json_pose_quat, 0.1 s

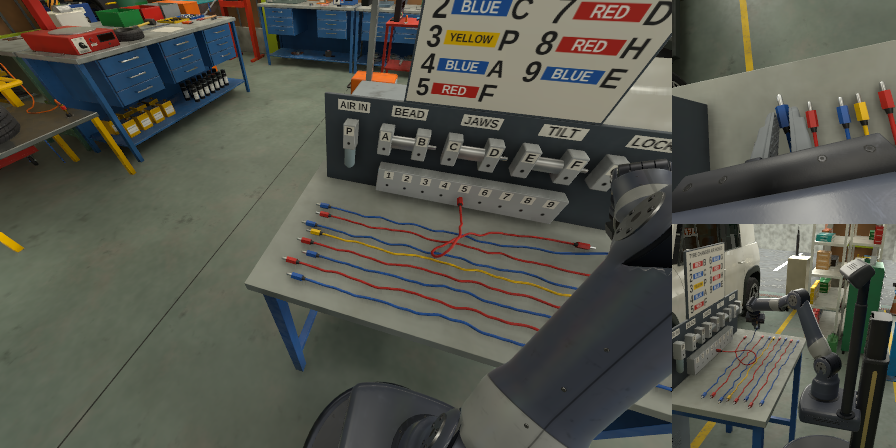R 546 -375 71, 5 -58 -81, -100 -9 1, 16. Base. Camera 18 176 531, 66 20 -73, 29 -96 0
{"arm": {"position": [0.546, -0.375, 0.071], "rotation": [0.208, 0.705, -0.641, 0.222], "gripper": 0.016}, "base": [0.000, 0.000, 0.000]}

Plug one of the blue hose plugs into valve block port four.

{"arm": {"position": [0.543, -0.364, 0.090], "rotation": [0.188, 0.754, -0.585, 0.234], "gripper": 0.000}}
